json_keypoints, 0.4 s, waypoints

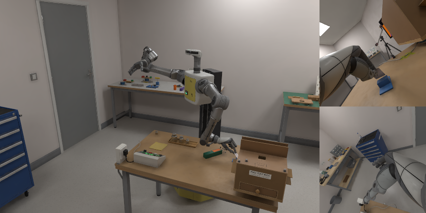R 627 -52 608, 51 73 -46, 72 -65 -23, 104, tips 9 -10 133, 25 112 135, 7 113 135, -11 113 131. L 86 663 77, -46 50 -73, 50 -54 -68, 0, tips 17 -43 134, 18 -56 135, 7 -47 77, -11 -43 69. Base. Camera 1143 1932 962, -33 -89 -32, -94 35 -1
{"right": {"points": [565.4, -139.1, 663.1, 582.1, -11.4, 622.5, 671.3, -92.1, 593.9], "thumb": [8.8, -10.0, 133.1], "index": [24.9, 112.2, 134.9], "middle": [6.5, 112.7, 135.3], "ring": [-11.4, 113.1, 131.3]}, "left": {"points": [141.6, 602.8, 164.4, 90.9, 657.6, 69.9, 81.0, 668.3, 83.5], "thumb": [17.3, -42.7, 133.9], "index": [18.3, -55.8, 135.3], "middle": [7.0, -46.9, 77.3], "ring": [-11.0, -43.3, 68.6]}, "base": [0.0, 0.0, 0.000]}

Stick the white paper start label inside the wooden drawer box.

{"right": {"points": [565.1, -139.4, 663.0, 581.9, -11.6, 622.6, 671.1, -92.3, 593.9]}, "left": {"points": [161.3, 593.0, 217.4, 120.0, 648.0, 118.6, 110.2, 659.8, 131.3], "thumb": [18.2, -53.7, 130.6], "index": [20.0, -46.2, 131.4], "middle": [7.0, -46.8, 73.4], "ring": [-11.0, -44.3, 64.0]}, "base": [0.0, 0.1, 0.000]}
